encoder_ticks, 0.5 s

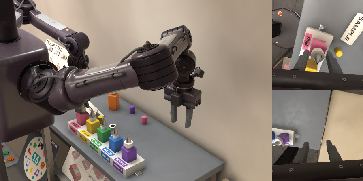R joints 133 56 -131 105 -81 21 119, 466 -322 247, 0 0 -100, 23 -97 0, 42. L joints 102 46 -114 122 -72 -1 87, 384 171 111, 0 0 -100, 97 22 0, 42. Torso joints 804. Base. Camera -328 -1072 920, 56 69 -46, 78 -63 0
3564,2683,562,3239,1122,2288,3397,42,3209,2567,747,3434,1225,2035,3040,42,804,0,0,2048

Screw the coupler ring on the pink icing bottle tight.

3563,2683,561,3239,1123,2287,3398,42,3191,2571,767,3431,1211,2029,3449,25,806,0,0,2048
